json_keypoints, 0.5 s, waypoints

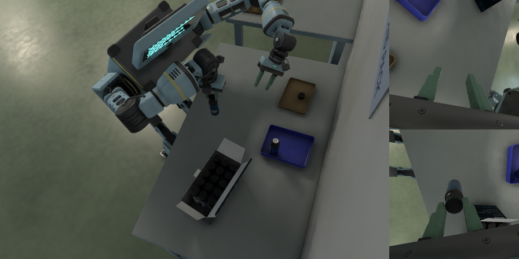R 442 -30 1078, -1 1 -100, 93 37 0, 29. L 518 206 942, -5 -66 -75, -73 -49 48, 44. Base. Camera 991 -537 2136, -41 29 -86, 75 65 -14
{"right": {"points": [442.4, -31.5, 1197.6, 418.8, -39.3, 1077.6, 464.4, -21.1, 1077.5]}, "left": {"points": [523.6, 285.5, 1031.8, 494.4, 190.6, 957.2, 540.6, 221.9, 926.6]}, "base": [0.0, 0.0, 0.000]}

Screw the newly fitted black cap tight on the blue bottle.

{"right": {"points": [488.4, -122.4, 1197.5, 466.3, -128.7, 1077.6, 509.4, -114.7, 1077.4]}, "left": {"points": [614.7, 322.7, 1008.0, 610.3, 266.3, 897.4, 618.5, 327.9, 884.0]}, "base": [-0.4, 0.4, 0.000]}
